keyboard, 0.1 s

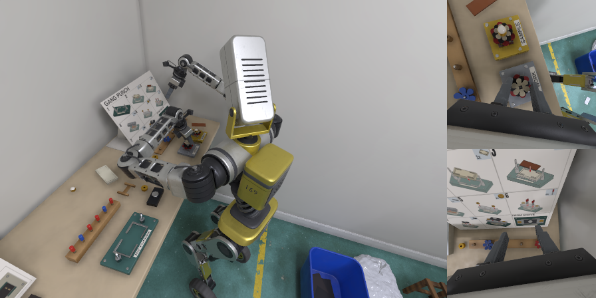R -227 582 1093, -42 91 3, 8 0 100, 56. L -90 717 868, 28 91 29, 71 0 -70, 37. Base. Camera 787, 9 65 75, 99 -13 0

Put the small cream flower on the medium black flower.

L> f1 x6
